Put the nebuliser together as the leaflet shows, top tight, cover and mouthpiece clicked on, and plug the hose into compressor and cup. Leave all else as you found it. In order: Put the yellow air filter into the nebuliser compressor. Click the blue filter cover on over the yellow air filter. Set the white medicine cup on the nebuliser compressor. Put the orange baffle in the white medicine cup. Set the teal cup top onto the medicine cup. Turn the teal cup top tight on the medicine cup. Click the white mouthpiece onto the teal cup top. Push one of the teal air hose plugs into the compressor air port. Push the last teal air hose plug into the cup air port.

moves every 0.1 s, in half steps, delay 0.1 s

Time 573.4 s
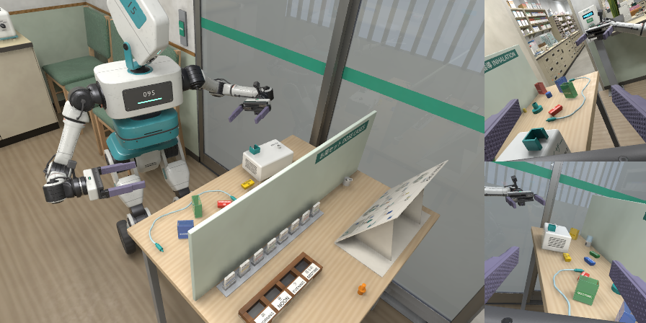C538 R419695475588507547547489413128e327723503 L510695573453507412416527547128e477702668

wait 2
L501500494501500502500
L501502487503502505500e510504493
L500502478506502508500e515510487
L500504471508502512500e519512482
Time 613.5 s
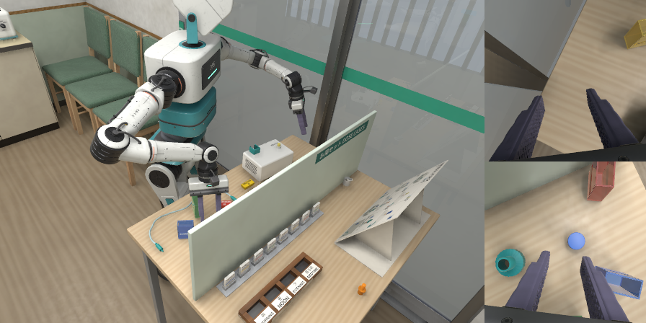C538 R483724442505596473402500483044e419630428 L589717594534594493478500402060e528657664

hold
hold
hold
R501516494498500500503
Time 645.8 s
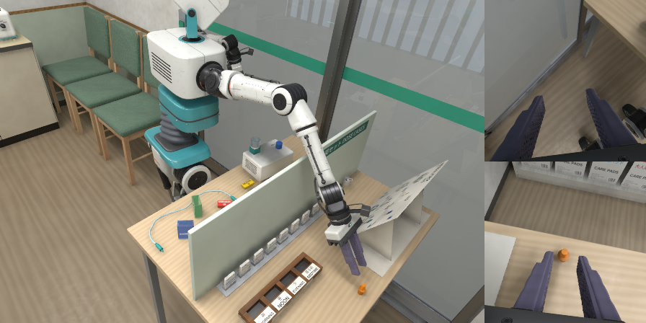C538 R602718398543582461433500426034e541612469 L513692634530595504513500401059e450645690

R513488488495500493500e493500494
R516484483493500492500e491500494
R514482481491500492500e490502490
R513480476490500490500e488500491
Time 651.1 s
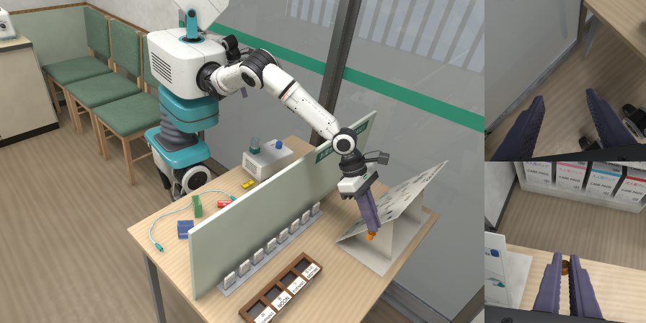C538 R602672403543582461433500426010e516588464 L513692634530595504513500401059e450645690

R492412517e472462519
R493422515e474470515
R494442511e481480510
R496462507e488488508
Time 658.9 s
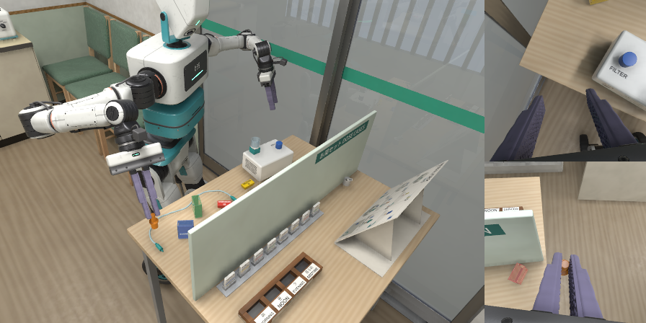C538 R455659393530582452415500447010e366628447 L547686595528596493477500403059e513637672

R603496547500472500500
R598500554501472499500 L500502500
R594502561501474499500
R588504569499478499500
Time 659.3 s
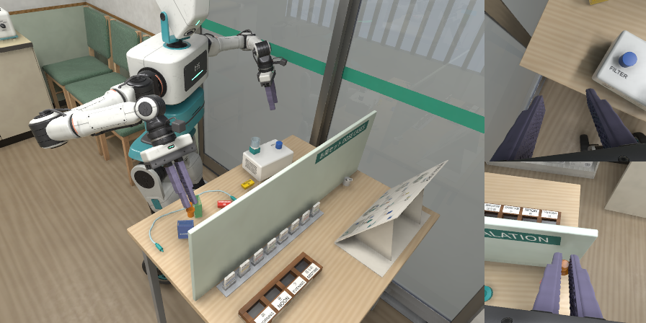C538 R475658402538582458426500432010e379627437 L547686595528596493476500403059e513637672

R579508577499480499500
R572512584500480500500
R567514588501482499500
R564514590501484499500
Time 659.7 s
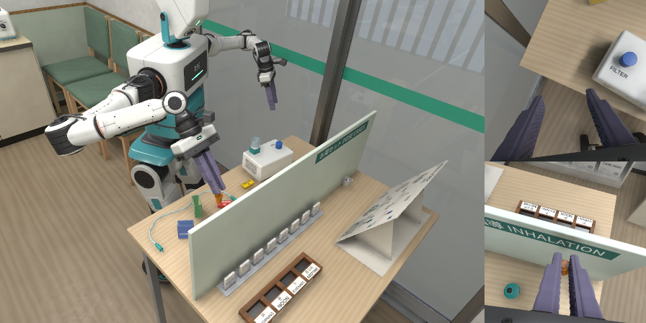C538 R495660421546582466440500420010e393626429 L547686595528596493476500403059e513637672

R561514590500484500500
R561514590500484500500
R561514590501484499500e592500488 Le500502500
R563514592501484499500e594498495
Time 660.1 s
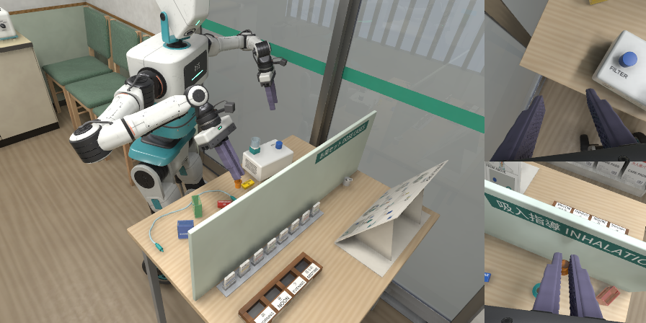C538 R508663440550582471450500413010e412628425 L547686595528596493476500403059e513637672

R561512590500484500500
R561516590500484500500
R563516592501484499500
R560514592501484499500
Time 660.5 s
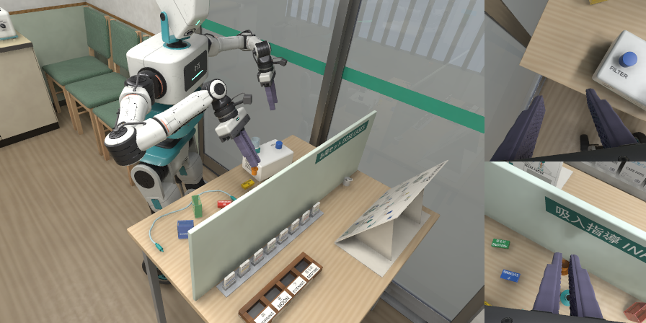C538 R522666461553582477461500408010e434628425 L547686595528596494476500403059e513637671

R558514593500482500500
R548516597500480500500e586502535
R537520602501480499500e578500537
R521520606501478499500 Le500496500
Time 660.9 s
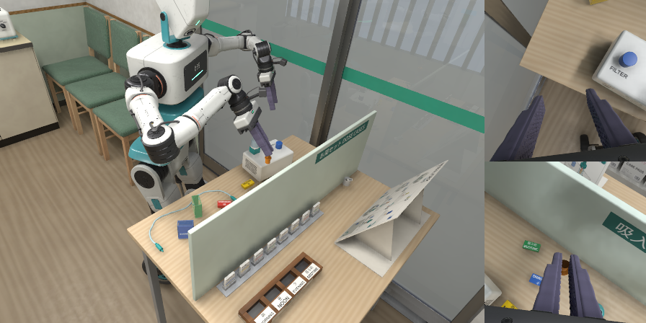C538 R534670481555582485473500404010e455630432 L547686595528596494476500403059e513637671

R507522608501476499500
R493524607501476499500
R481528607500476500500
R476524607500476500500
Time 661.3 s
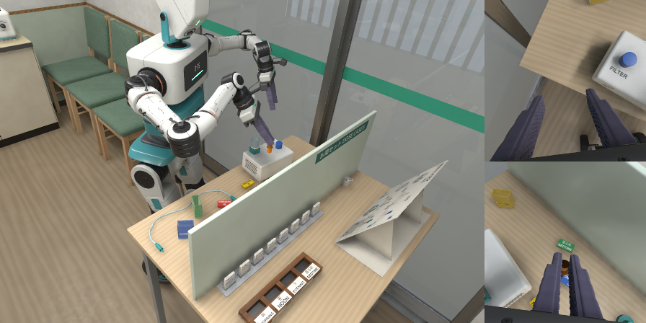C538 R536675505557582494489501401010e468631440 L547686595528596493476500403059e513637672

R474526608500474500500
R476526607500474500500
R476526604501476499500
R476526601501476499500
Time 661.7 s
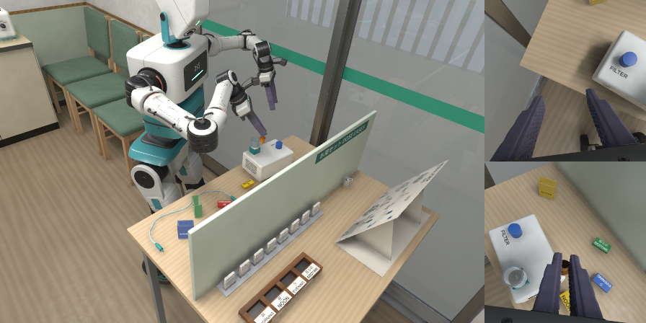C538 R531680528557582505508500400010e480635451 L547686595528596494476500403059e513637672

R478526591501478501500
R486530562501486501500
R492532532500492500500
R497520511
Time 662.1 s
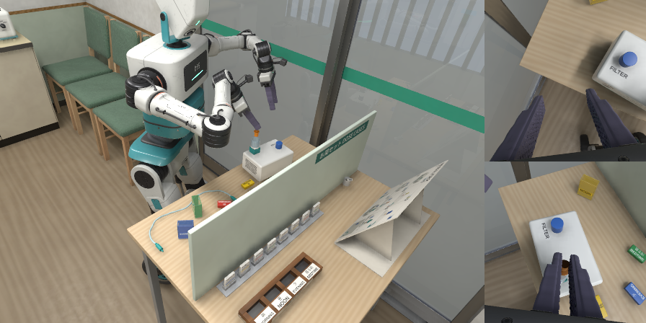C538 R526686547556582513523500403010e488639463 L547686595528596493476500403059e513637672

hold
R500502500
hold
hold
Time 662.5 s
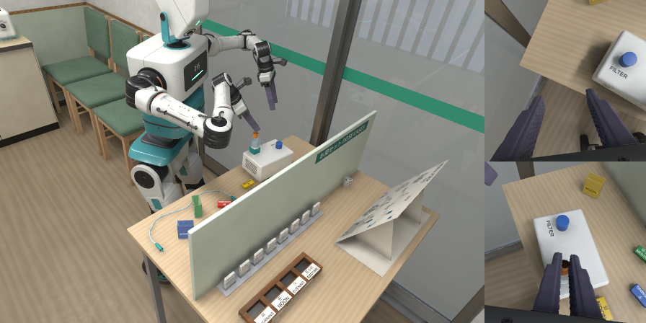C538 R526689548556582514524500403010e488640464 L547686595528596493476500403059e513637672

R501504499
R503508497
R503510497
R502510496
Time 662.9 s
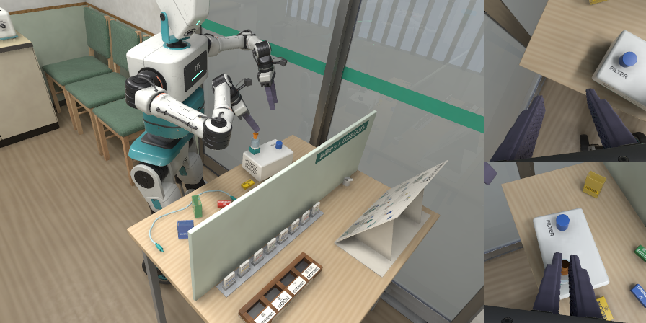C538 R526690548556582514524500403010e488641464 L547686595528596493476500403059e513637672

R500512497
R500512500
R500512500
R500512500
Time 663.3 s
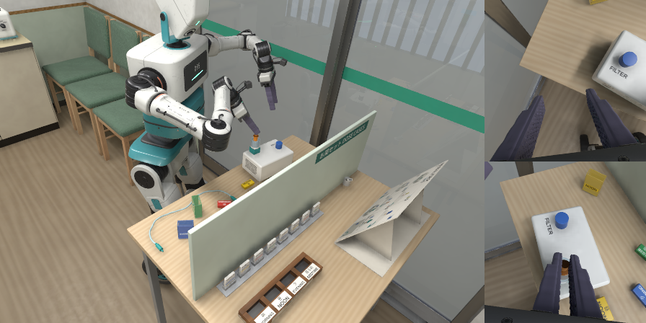C538 R526693547556582514524500403010e487642463 L547686595528596493476500403059e513637672

R500512500
R500510500
R500510500
R500512500
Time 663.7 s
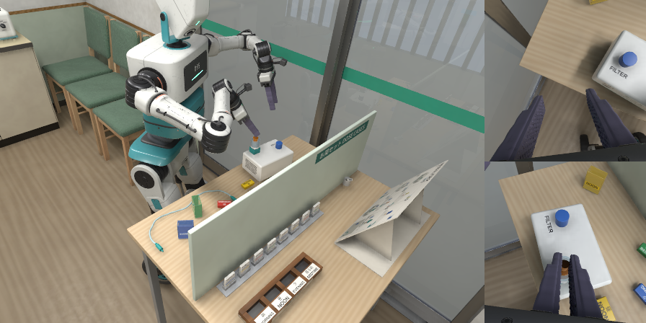C538 R526695548556582514524500403010e487644463 L547686595528596493476500403059e513637672

R500512500
R500512500
R500512500
R500512500e500500500
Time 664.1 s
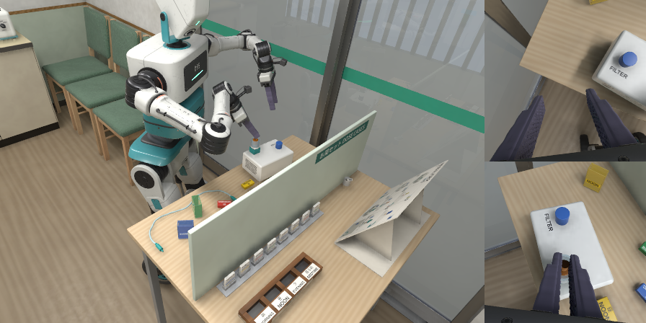C538 R526697548556582514524500403010e487645463 L547686595528596493476500403059e513637672

R500510500
R500508500
hold
hold
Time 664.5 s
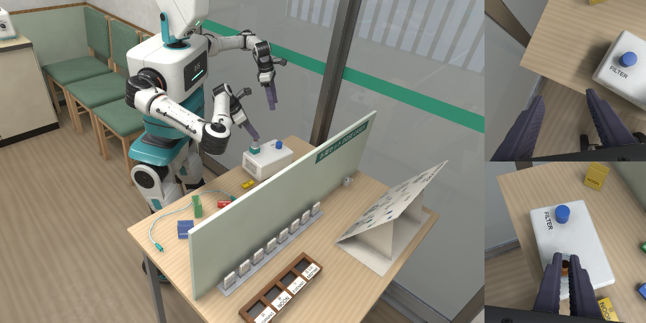C538 R526699548556582514524500403010e486646463 L547686595528596493476500403059e513637672

R500500500500500500500
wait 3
R500500500500500500527
hold
hold
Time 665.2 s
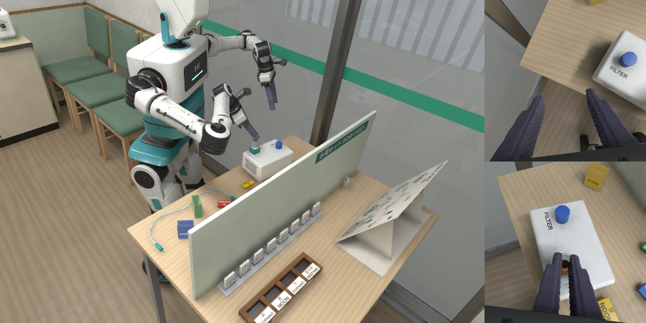C538 R526699547556581514524500403010e486646463 L547686595528596493476500403059e513637672

hold
hold
R491496490498494504500
R477488472497484506510
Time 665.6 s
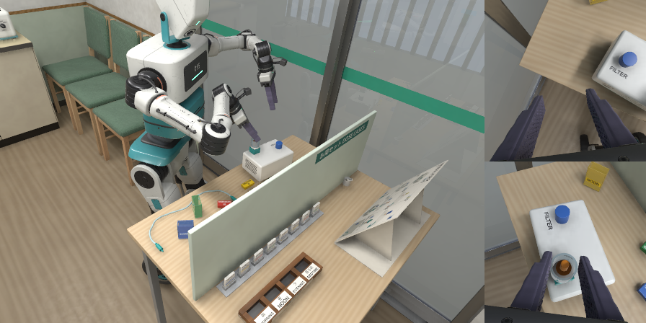C538 R526699547556581514524500403037e486646463 L547686595528596493476500403059e513637672

R463488447494472508500
R448494426491458514507
R441496413489452515500
R440496408489450515507
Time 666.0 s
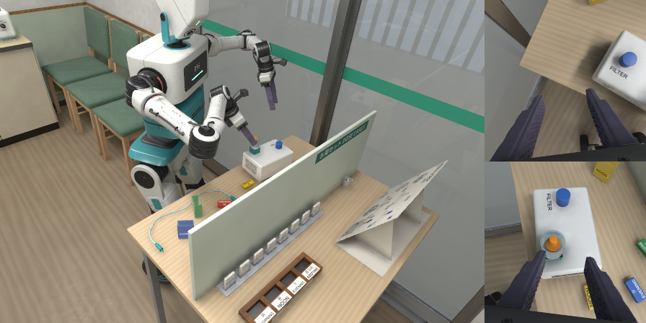C538 R518697537547586521543498410054e476640448 L547686595528596493476500403059e513637672

R440500408488448516500e393462425
R443504406487446515507e396466443
R447510402487446515500e401478455
R455516398487446515500e418486470
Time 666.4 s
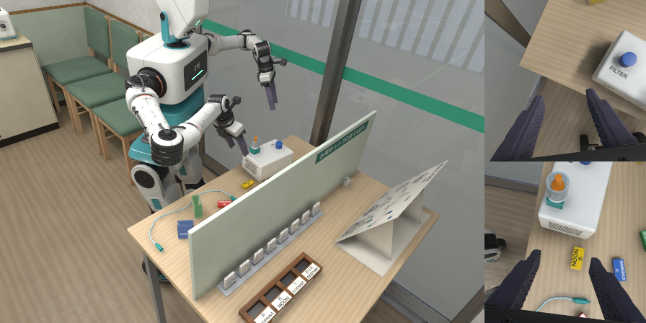C538 R507697519530591527571497430068e453633431 L547686595528596493476500403059e513636672

R469526398484444512500e444492484
R483536396481444509504
R496548398481444509500
R507556401480446508505
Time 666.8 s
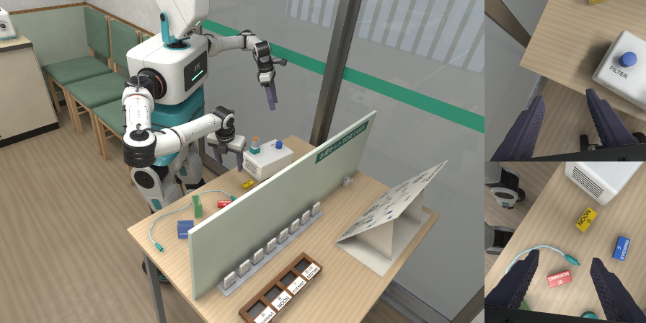C538 R499701497511596526593499464072e438631426 L547686595528596493476500403059e513637672

R515558404480448502500
R517558403480448499505
R517556403480448496500
R518554407482450495503
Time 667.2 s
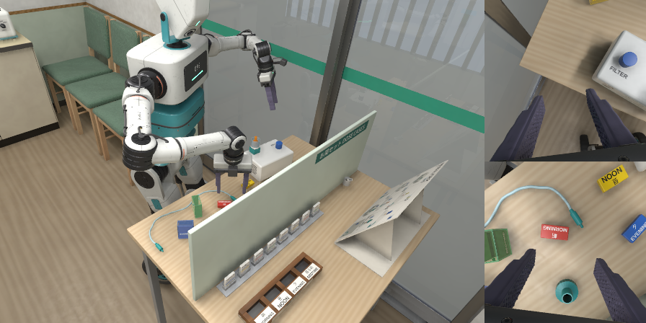C538 R501715473499599513600500508082e439634426 L547686595528596493476500403059e513637672

R516544423485460498500
R511532444487470498500
R507518469492482497500
R503508489
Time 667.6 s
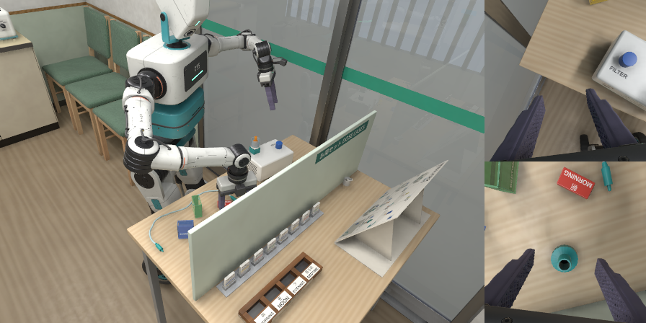C538 R504724456498600502593501538085e439636427 L547686595528596493476500403059e513637672

hold
R500500500500500500500
hold
hold
R503510497 L504502513500496500500
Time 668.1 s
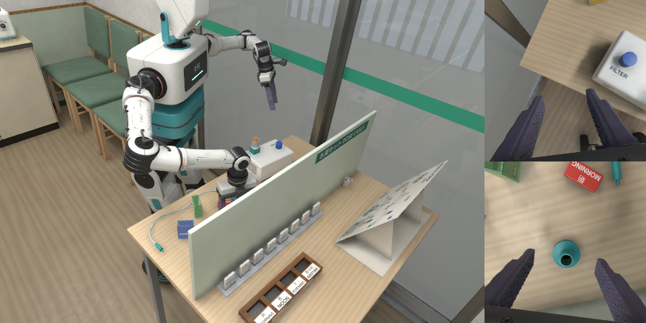C538 R505726455499600500591501541085e439636427 L547686595528596493476500403059e513637672

R507526493e507502502 L510506532500490500500
R506536495e511506503 L518512552500482500500
R504536496500500497500 L521514565499478499500
R503534497 L520512563499480499500
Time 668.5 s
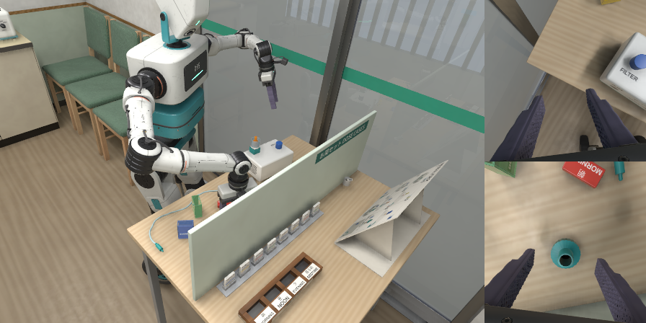C538 R506730454499600500591501540085e441637427 L549688601529596496484500401059e509636675

R500534497 L516510550500484500500
R500534500 L510506529500490500500
R500534500 L504502510
R500522500
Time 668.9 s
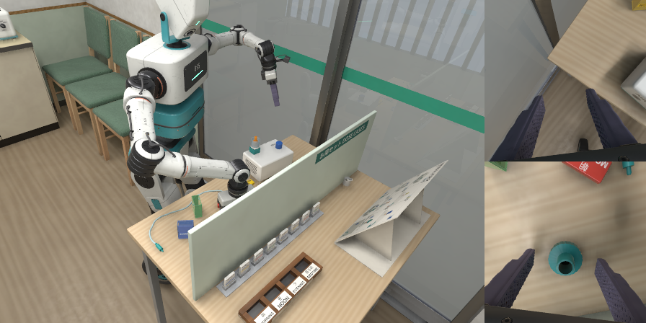C538 R506738454500600500591500540085e442640428 L553690612529596498496500400059e502634681

hold
hold
R501500501500500500460
R501500501500500500460
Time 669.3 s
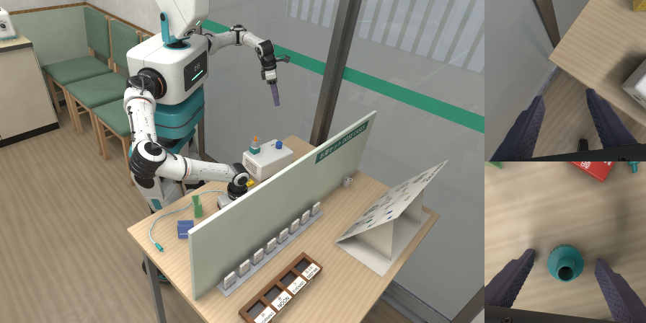C538 R506741454500600500591500541085e442641428 L553690612530596498496500400059e502634681

R500500500500500500460
hold
R500500500500500500476
hold
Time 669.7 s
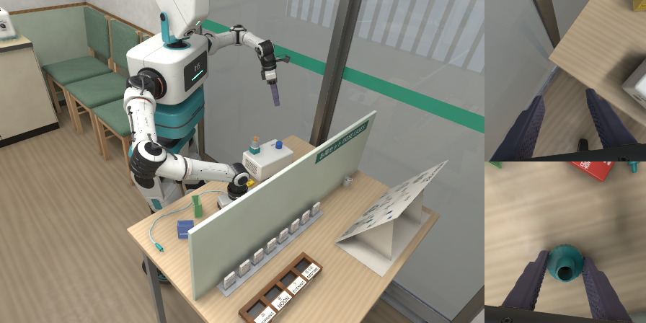C538 R506741454500600500591500541048e443641428 L553690612530596498496500400059e502634681

hold
R500500500500500500493
hold
R501484504500498500500
R502462509500494500500
R506444530500480500500
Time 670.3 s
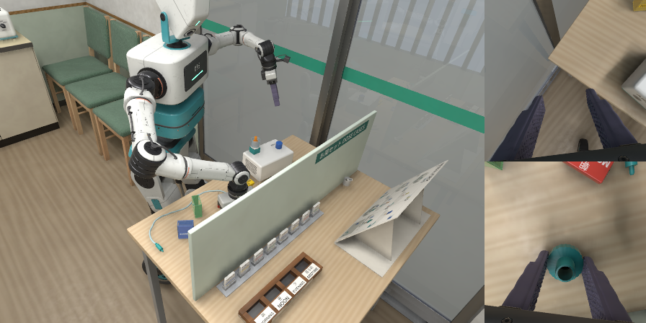C538 R506738454501600500591499542048e442641428 L553690612529596498496500400059e502634681

R510436556500464500500
R517438574499452501500
R518444584500446503500e553480516
R517446590501444501500e556478519
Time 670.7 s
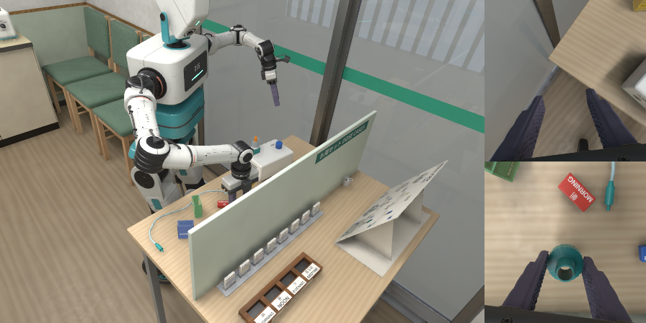C538 R509725467500600500575500566048e446637429 L553690612530596498496500400059e502634681

R519446589500444500500
R519448589500442500500 L500500500
R519448589501442501500
R519452591501444501500
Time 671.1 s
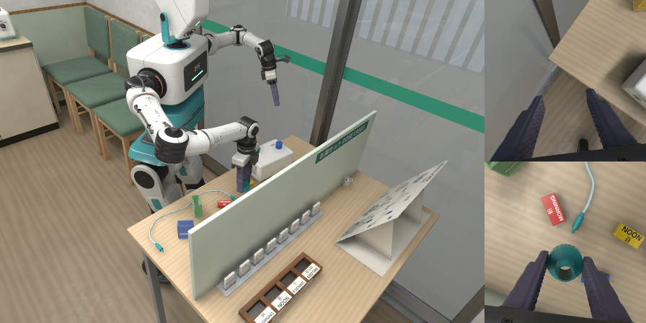C538 R513714486500600500540501592048e459633434 L553690612530596498496500400059e502634681

R519456594500444500500
R520460596501442499500
R520462596503442500500
R521468597501444501500e565478568
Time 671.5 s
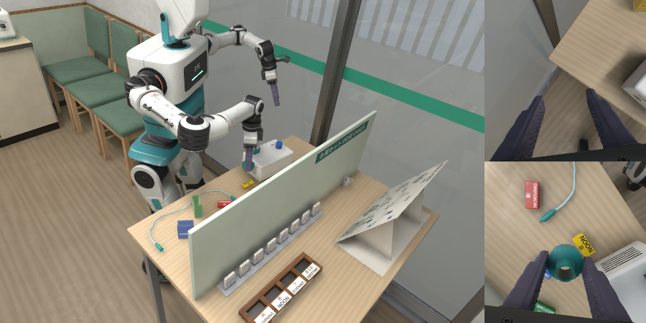C538 R517704507500600500498500600048e473629444 L553690612530596499496500400059e502634681

R521470597500444500500
R520470598500444500500
R520472598501444499500
R520476596501444499500
